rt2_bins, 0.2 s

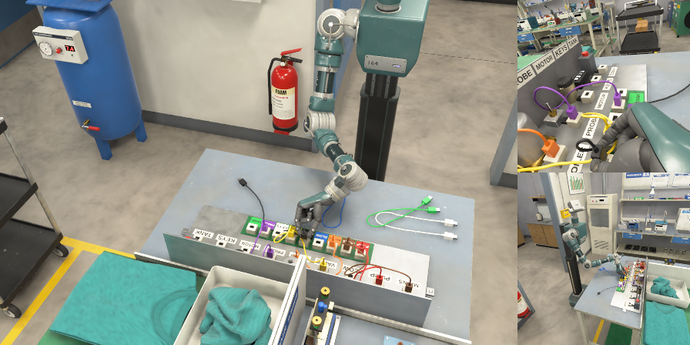R 638 -105 861, 72 -1 -70, -4 -100 -2, 5, tips 15 32 125, 16 60 125, 7 45 62, -10 43 56, -22 42 51. Base. Camera 1566 137 2003, -68 -28 -68, -33 94 -5

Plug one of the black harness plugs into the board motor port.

0 128 128 128 128 128 128 255 129 136 123 130 120 123 128 128 129 128 128 128 128 128 128 128 128 128
